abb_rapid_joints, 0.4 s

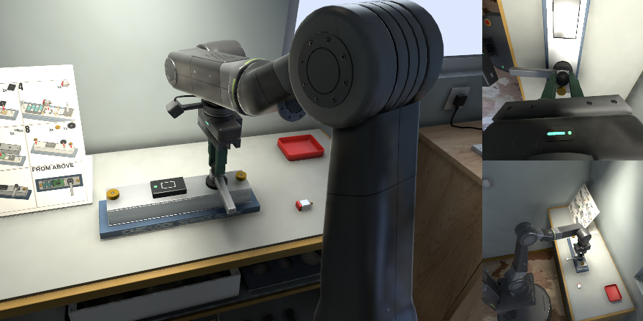R joints -16 29 74 0 77 -82, 563 73 120, 0 0 -100, 99 14 0, 24. Torso joints 333. Base. Camera -51 255 587, 76 -29 -58, -31 -95 7
MoveAbsJ [-15.6,28.7,74.4,0.1,76.8,-82.4], vmax, fine, tool0;
g_MoveTo 23.7;
Set_torso [333.3];
Set_base [0.0,0.0,0.0];

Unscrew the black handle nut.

MoveAbsJ [-15.5,28.4,74.7,0.0,76.5,-136.8], vmax, fine, tool0;
g_MoveTo 0.0;
Set_base [0.0,0.2,0.0];
